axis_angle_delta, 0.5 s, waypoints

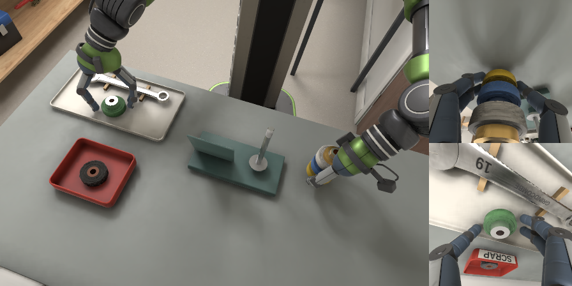R 474 -434 25, 28 9 -96, -30 95 1, 66, tips 0 -42 145, 12 41 147, -12 41 146. L 621 55 38, -19 -18 -97, 69 -72 0, 49, tips 0 33 145, 12 -33 146, -12 -33 146. Base. Camera 922 -186 596, -53 1 -85, -7 100 5

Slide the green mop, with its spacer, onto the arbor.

right position: 0.0 0.0 -0.1; rotation: -0.54 -0.84 -0.01 0.4; gripper: 3.5; thumb: 0.0 2.3 -0.4; index: 0.0 -1.9 -0.2; middle: 0.0 -1.9 -0.2
left position: 0.0 0.0 0.1; gripper: 3.4; thumb: 0.0 -2.2 -0.6; index: 0.0 1.7 -0.4; middle: 0.0 1.8 -0.4
base: 0.0 0.0 0.0
